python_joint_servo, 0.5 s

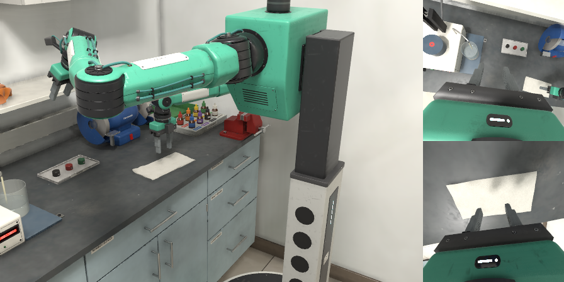R joints 50 18 -76 88 52 -88 72, 535 -20 82, 0 0 -100, -11 -99 0, 53. L joints 81 78 -75 118 68 -69 43, 589 415 416, 57 -1 -82, -1 -100 1, 44. Torso joints 800. Base. Camera -520 1298 832, 49 -78 -39, -85 -53 1
right.servo_j([0.873, 0.313, -1.333, 1.543, 0.915, -1.538, 1.265])
right.gripper.move(0.053)
left.servo_j([1.411, 1.362, -1.310, 2.065, 1.193, -1.208, 0.744])
left.gripper.move(0.044)
torso.move(0.800)
base.move(0.000, 0.000, 0.000)

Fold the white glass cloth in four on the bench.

right.servo_j([0.840, 0.294, -1.343, 1.478, 0.884, -1.490, 1.259])
